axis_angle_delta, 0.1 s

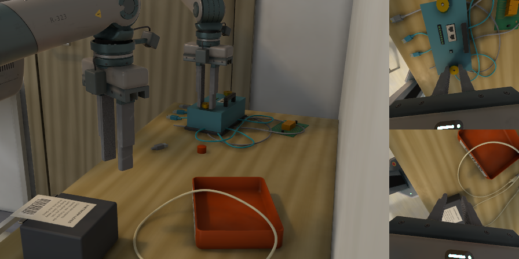R 561 -186 142, -1 0 -100, 89 -46 -1, 42. L 534 365 86, 0 0 -100, 99 -12 0, 25. Base. Camera 944 -843 466, -32 88 -34, 94 35 2

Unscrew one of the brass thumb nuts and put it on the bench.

right position: 0.0 0.0 0.0
left position: 0.0 0.0 0.1; rotation: 0.00 0.00 1.00 32.0; gripper: 1.9
base: 0.0 0.0 0.0
